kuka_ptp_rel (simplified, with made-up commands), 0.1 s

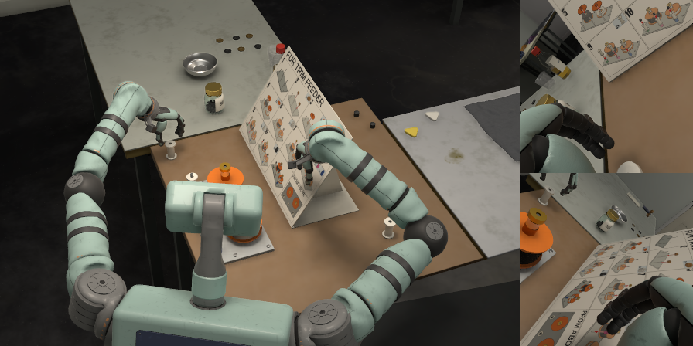R joints 109 66 -44 105 113 -107 74, 614 -131 168, 0 1 -100, 92 40 0, 41, tips 13 12 104, 17 66 106, 3 66 105. L joints 108 52 -52 43 115 -84 -1, 797 251 70, 0 0 -100, -80 60 0, 47, tips 13 -10 105, 18 -69 106, 4 -69 105. Torso joints 43. Base. Camera -739 -252 1428, 72 12 -68, 17 -99 0

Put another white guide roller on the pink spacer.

R: GRIP(41.1)
L: GRIP(47.1)
